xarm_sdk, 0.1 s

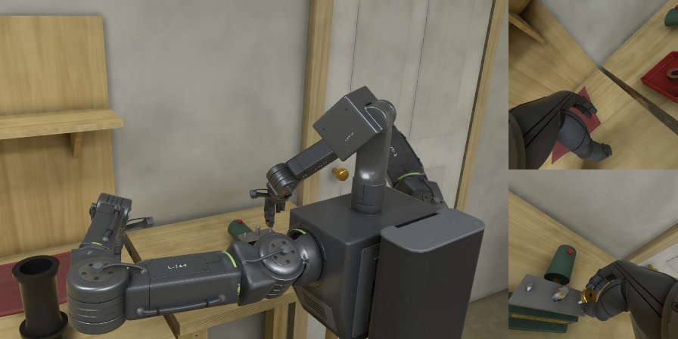R 524 -112 116, 0 0 -100, 88 -47 1, 18, tips 12 24 105, 20 55 106, 6 54 105, -8 36 47, -18 35 43. L 488 378 149, 0 0 -100, -99 11 0, 54, tips 13 -6 105, 20 -73 106, 5 -73 106, -8 -34 56, -18 -33 50. Base. Camera -557 687 777, 78 -53 -35, -55 -83 3
right.set_servo_cartesian([523.5, -112.5, 116.2, 179.6, 0.1, 62.1])
right.set_gripper_position(191)
right.move_thumb(12.1, 23.8, 104.8)
right.move_index(20.4, 54.9, 105.5)
right.move_middle(5.9, 54.0, 105.1)
right.move_ring(-8.2, 36.4, 46.9)
right.move_little(-18.2, 34.7, 43.1)
left.set_servo_cartesian([487.8, 377.7, 148.6, -179.8, -0.3, -96.1])
left.set_gripper_position(571)
left.move_thumb(12.9, -5.9, 104.6)
left.move_index(19.6, -72.6, 105.7)
left.move_middle(5.5, -72.7, 105.5)
left.move_ring(-8.5, -33.9, 55.7)
left.move_little(-17.6, -32.8, 50.0)
base.move(0.0, 0.0, 0.0)

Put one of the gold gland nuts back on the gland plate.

right.set_servo_cartesian([522.5, -112.4, 116.1, 179.7, -0.7, 62.1])
right.set_gripper_position(31)
right.move_thumb(14.0, 43.2, 98.7)
right.move_index(18.4, 43.5, 101.8)
right.move_middle(5.5, 45.9, 101.9)
right.move_ring(-8.3, 36.5, 46.5)
right.move_little(-17.6, 33.9, 43.4)
left.set_servo_cartesian([487.7, 378.0, 148.6, -179.8, -0.2, -96.1])
left.set_gripper_position(569)
left.move_thumb(12.9, -6.4, 104.6)
left.move_index(19.5, -71.9, 105.7)
left.move_middle(5.5, -72.0, 105.5)
left.move_ring(-8.5, -34.0, 54.9)
left.move_little(-17.3, -32.8, 50.1)
base.move(-0.1, 0.1, 0.0)
